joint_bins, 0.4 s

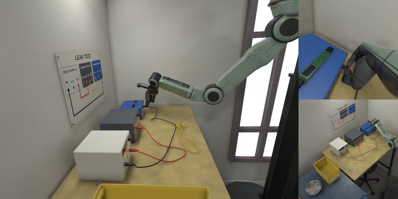R joints 12 35 74 -31 -86 72, 745 -242 48, 22 2 -98, 10 -100 0, 3, tips 24 37 129, 25 64 133, 8 54 75, -13 52 67. Torso joints 639. Camera 568 820 457, 14 -94 -32, -99 -13 -5

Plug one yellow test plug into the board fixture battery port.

130 120 153 129 114 118 41 127 120 128 127 141 126 128 127 136 128 127 133 128
